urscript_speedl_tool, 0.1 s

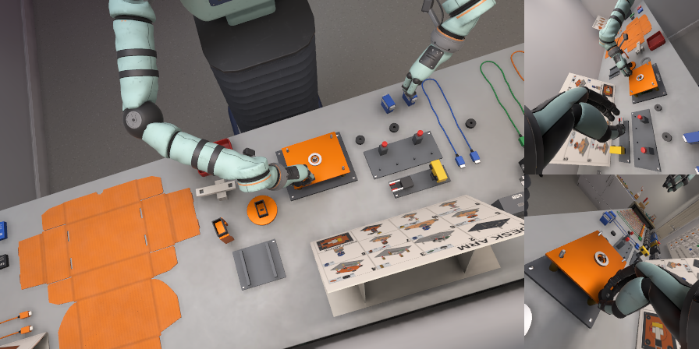R -67 1060 356, -1 100 0, 96 2 26, 17, tips 12 24 104, 19 54 105, 3 53 104. L 214 878 508, 0 100 -1, 66 1 75, 17, tips 12 -25 104, 20 -54 106, 5 -54 106. Base. Camera 1124, -14 93 33, 99 15 0

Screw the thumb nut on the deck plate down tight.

speedl(in_tool([0.000, 0.000, 0.000, -0.01, 0.03, 1.77]), a=5) # right
rq_move(249) # right
set_thumb([0.000, 0.000, 0.000]) # right
set_index([0.000, 0.000, 0.000]) # right
set_middle([0.000, 0.000, 0.000]) # right
speedl(in_tool([0.000, 0.000, 0.000, 0.00, 0.00, 0.00]), a=5) # left
rq_move(202) # left
set_thumb([0.000, 0.000, 0.000]) # left
set_index([0.000, 0.000, 0.000]) # left
set_middle([0.000, 0.000, 0.000]) # left
set_base([0.000, 0.000, 0.00])
